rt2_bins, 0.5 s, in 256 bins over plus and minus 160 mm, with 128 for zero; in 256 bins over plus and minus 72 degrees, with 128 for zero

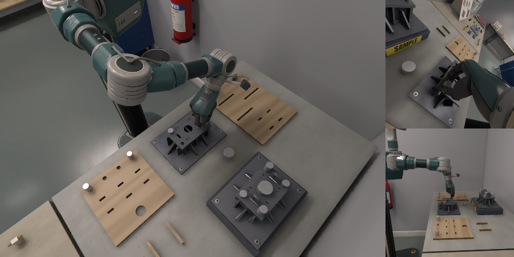R 511 -102 958, 1 -2 -100, -8 -100 2, 14, tips 15 31 124, 24 59 125, 7 61 126, -10 43 56, -22 41 51. Base. Camera 730 -512 1641, -30 44 -84, 85 53 -2

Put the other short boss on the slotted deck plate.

0 129 129 125 127 133 128 254 128 128 128 128 128 128 128 128 128 128 128 128 128 128 128 128 128 128
